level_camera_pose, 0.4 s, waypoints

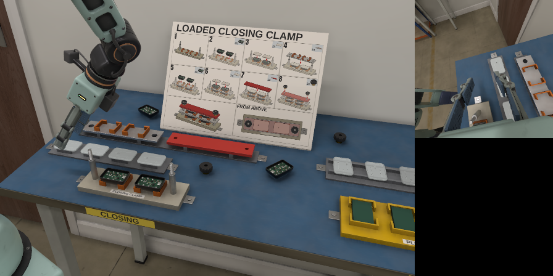R -320 453 728, -54 83 15, 27 1 96, 58. Base. Camera 549, 0 54 84, 100 0 0
R420613432446583515527501596058 B500500500

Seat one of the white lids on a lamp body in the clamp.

R410619448446583515527500596058
